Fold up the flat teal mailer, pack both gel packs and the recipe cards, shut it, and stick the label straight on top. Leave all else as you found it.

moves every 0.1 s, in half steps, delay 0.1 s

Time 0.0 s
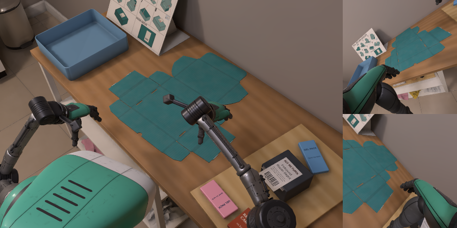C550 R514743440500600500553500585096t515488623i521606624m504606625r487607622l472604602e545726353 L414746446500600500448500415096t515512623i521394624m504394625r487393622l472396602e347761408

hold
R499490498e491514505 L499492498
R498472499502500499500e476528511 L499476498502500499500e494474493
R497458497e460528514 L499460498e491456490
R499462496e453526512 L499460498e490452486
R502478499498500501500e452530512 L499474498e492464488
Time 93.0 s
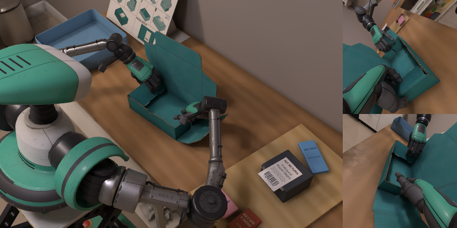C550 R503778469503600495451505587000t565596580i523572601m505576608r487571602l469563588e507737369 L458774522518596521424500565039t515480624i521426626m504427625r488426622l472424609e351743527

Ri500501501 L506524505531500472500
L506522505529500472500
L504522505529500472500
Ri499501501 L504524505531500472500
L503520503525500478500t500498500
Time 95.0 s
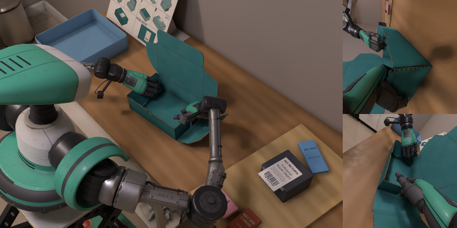C550 R503778469503600495451506587000t565596580i523573602m505576607r487571602l469563588e507737369 L460781525546571553425500566035t515479624i521425625m504433626r488435622l472433609e338745523

Ri500501500 Lt503469490i500515497m500507497
L498498501t502476493i500511498m500507497
L500498500t501485495i499508498m500507497
L500498500t501492497i499506498
Ri499500500 L499500502t501496499i500504499m500506498
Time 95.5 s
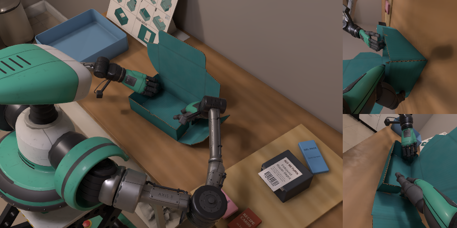C550 R503778469503600495451506587000t565596580i523574601m505576607r487571602l469563588e507737369 L459781526546571553424500565015t515464622i521433624m504436624r488434622l472432609e337745523

Ri499499500 Lt501493498i500505499
L497500503t502490496i500507498m501507497
Ri500499500 L497498503t501491497i500506499m501506497
L497498503t501494498i500505499
L497500505t501492497i500506498m500507497
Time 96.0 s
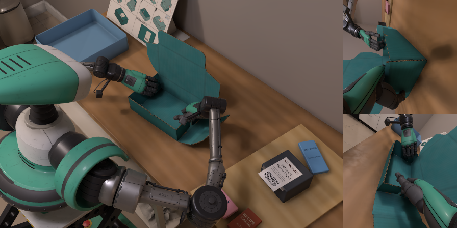C550 R503778469503600495451506587000t565596580i522573601m505576607r487571602l469563588e507737369 L459780526546571553424500565014t515464621i521433624m505436624r488434622l472432609e336744523

Ri501500501 Lt501489496i499508498
Rm499501501 L499500502t501488496m500508497
Lt501487496i499511497m500512496r500501500l500501500
Lt502485495i500512497r500505500l500505500
Lt502484495i500512497m500512496
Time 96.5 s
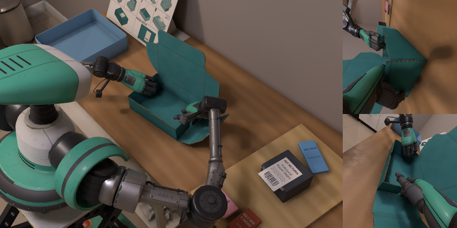C550 R503778469503600495451506587000t565596580i522573601m505576608r487571602l469563588e508737369 L459781527546571553424500565012t515463622i521436624m504437624r488435622l472433609e336744523

Lt503482494i500513497m501513496r500505500l500505500
Li499513496m501513495r500503500
Lt503481493m501514495r500503500l500503500
Lt503480492i499514495m500515494r500503500
Lr500505498l501502500
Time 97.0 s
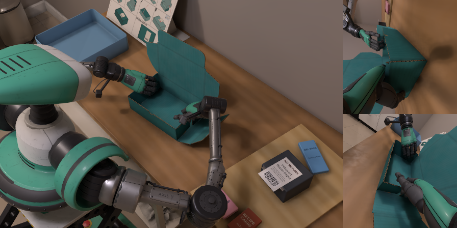C550 R503778469503600495451506587000t565596580i523573601m504576608r487571602l469563588e508737369 L459781527546571553424500566011t515464622i521437624m504439625r488439622l472439609e336744523

Ri501499501m501500500
Lt503478491r501505498l500501500
hold
hold
Rm499500500
hold
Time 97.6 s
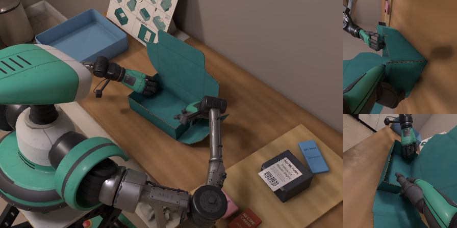C550 R503778469503600495451506587000t565596580i523572602m505576608r487571602l469563588e508737369 L459781527546571553425500566010t514464623i521438624m503440625r488441622l472440609e336744523

Rm499500499
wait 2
Ri500501500
hold
Lm502515493
Rm500499501
hold
Lt503482494i500510497m500512495r500503499
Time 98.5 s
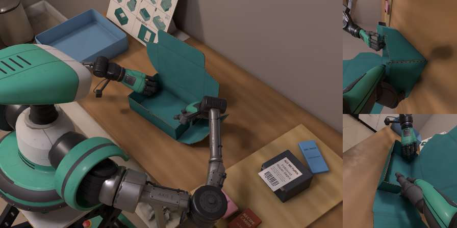C550 R503778469503600495451506587000t565596580i523573601m504576607r487570602l469563588e508737369 L459781527546571553424500566010t515464623i521439624m505440625r488441622l472440609e336744523

L500502500t501493498i500504499m499505498r500501500
L500504500t499500500i500499500m499500500r500499500
Rm501500500 L502508499t499501500i499499500m500499500r500498500l500498500
L502508499t499501500i500498500m500498500r500498500l500497500
Ri500499501 L501510498t500501499i500498499m500498499r500497500l500496500
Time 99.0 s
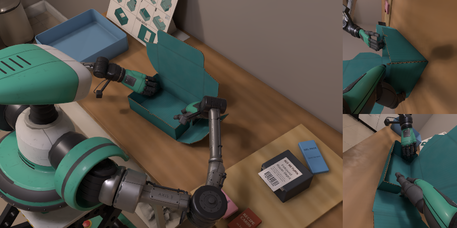C550 R503778469503600495451506587000t565596580i523573601m505576607r487570602l469563588e508737369 L459781526546571554424500565016t514467624i521436625m505438626r488439622l472439609e336744523

L501510498t500504500i500496500m500495500r500495500l500494500
Lt501506500i500494500m500494499r500493500l501492500
L500504500t501506501i500494501m500494499r500494500l500493500
Rm499500500 Li500494501m499497500l500496500
Lt500502501m499500500
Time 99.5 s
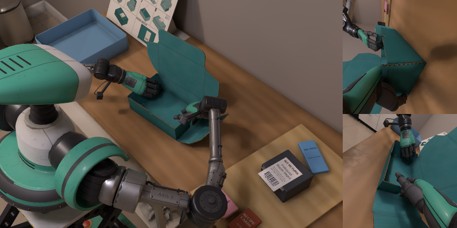C550 R503778469503600495451506587000t565596580i523572601m505576607r487570602l469563588e508737369 L459783526546571553424500565031t515474624i521427625m504430625r488432622l472430609e336745523

hold
Ri500501501 Lm500502500
Rr499501500 Li501501500
L498498501
Li501502500m500502500
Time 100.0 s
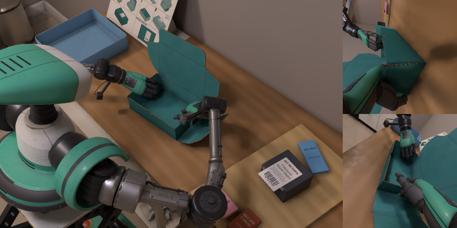C550 R503778469503600495451505587000t565596580i523573602m505576607r487570602l469563588e507737369 L459783526546571553424500565032t515475625i521426626m504431626r488431622l472430609e336745523

Li500502500m500503499
Li500503500
Rr501500501
Li499503500m501503499
hold
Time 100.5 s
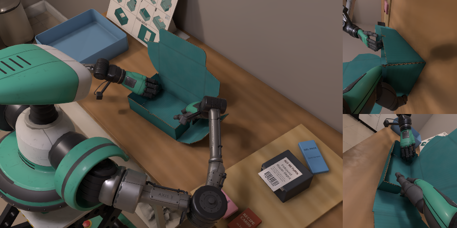C550 R503778469503600495451505587000t565596580i523573602m505576607r487570602l469563588e507737369 L459783526546571553424500565031t515475625i522427626m504432625r488431622l472430609e336745523

Ri501500500r500501500 L501498502t500495500m500501500r500506500l500505500
L501496502i500501500m499500500
Lt500495500r500506500l500506500
L498496501t500495500r500506500l501506500
L498496501t500496500r500503500l501506500
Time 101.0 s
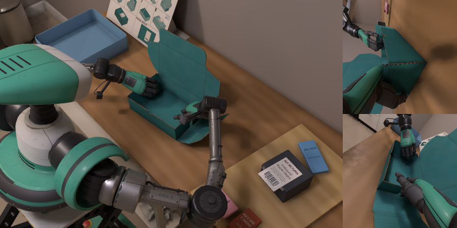C550 R503778469503600495451505587000t565596580i523573601m505576607r487570602l469563588e507737369 L459782526546571553424500565025t515470625i521428626m503431625r488437622l472436610e336745523

L499494502t500495500r500501499l500506500
L499494502t501491497i500508498m501503499r500499499l500496500
Ri500499501 Lt502480492i500514496m501506498
Rm500499500 L500496500t503472487i499519495m501509497r500502499
L500496500i499515496r500505498
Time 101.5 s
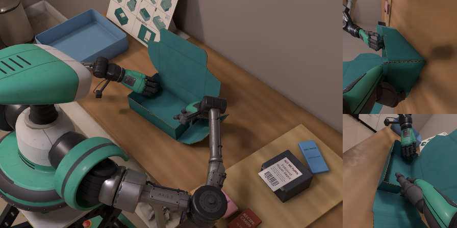C550 R503778469503600495451505587000t565596580i523573601m505576607r487570602l469563588e507737369 L458781527546571554424500565015t515464623i521433625m504434625r488436622l472435610e336744523

L501494498m500507498r501507497l500501500
L501494498t504477490
L501494498
Ri500501501
Rr500502500 Lr500505499
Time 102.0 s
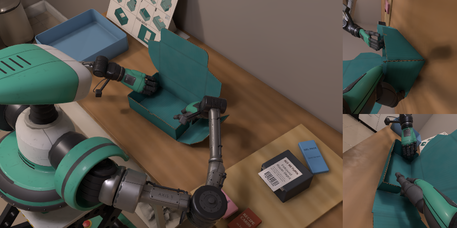C550 R503777469503600495451505587000t565596580i523572601m505576607r487570602l469563588e507737369 L458780527546571554424499565011t515462623i521436624m504436624r488438621l472436610e336744523

hold
hold
Lr500506498
Rr500501501
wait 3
L501502498t503485494i500506498m500503498r500504499
L501506498t500497499i500501500m500501500r500501500
L501508498t500501500i500499500m500499500r500499500l500499500
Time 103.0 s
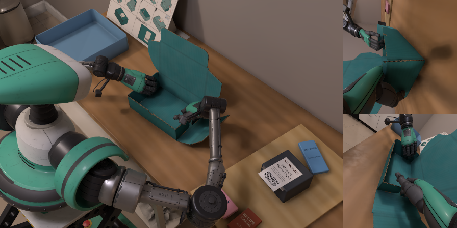C550 R503777469503600495451505587000t565596580i523573602m505576607r487571602l469563588e507737369 L458780527546571554424499565012t515463623i521436624m504436624r487438621l472436610e336744523

L503508497t500501500i500498500m500498500r500498500l500498500
L501508498t500500499i500498500m500498500r500497500l500497500
L502508499t500500499i500498500m500497500r500497500l500497500
L502506499t500505499i500496500m500496500r500494500l500493500
Lt500508500i500495500m500496500
